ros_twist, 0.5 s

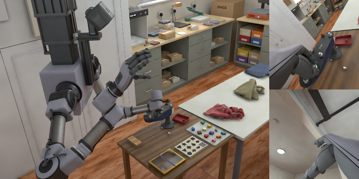R 429 -272 830, 91 40 9, 0 -23 97, 96, tips 15 -12 123, 26 105 124, 5 106 125, -16 106 122, -40 102 103. L 420 379 191, 0 0 -100, 23 -97 0, 10, tips 15 -34 124, 21 -59 125, 5 -59 125, -11 -40 62, -27 -38 56. Base. Camera 514 -1243 1232, -13 88 -46, 99 11 -7

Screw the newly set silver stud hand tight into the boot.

right_twist: {linear: {x: 0.000, y: 0.000, z: 0.000}, angular: {x: 0.00, y: 0.00, z: 0.00}}
right_gripper: {position: 0.096}
right_thumb: {thumb_x: 0.000, thumb_y: 0.000, thumb_z: 0.000}
right_index: {index_x: 0.000, index_y: 0.000, index_z: 0.000}
right_middle: {middle_x: 0.000, middle_y: 0.000, middle_z: 0.000}
right_ring: {ring_x: 0.000, ring_y: 0.000, ring_z: 0.000}
right_little: {little_x: 0.000, little_y: 0.000, little_z: 0.000}
left_twist: {linear: {x: 0.000, y: -0.003, z: -0.001}, angular: {x: -0.01, y: 0.00, z: -1.84}}
left_gripper: {position: 0.000}
left_thumb: {thumb_x: 0.002, thumb_y: -0.011, thumb_z: -0.006}
left_index: {index_x: 0.000, index_y: 0.005, index_z: -0.002}
left_middle: {middle_x: 0.000, middle_y: 0.007, middle_z: -0.002}
left_ring: {ring_x: 0.000, ring_y: -0.002, ring_z: -0.006}
left_little: {little_x: 0.000, little_y: -0.002, little_z: -0.006}
cmd_vel: {linear: {x: 0.000, y: 0.000}, angular: {z: 0.000}}
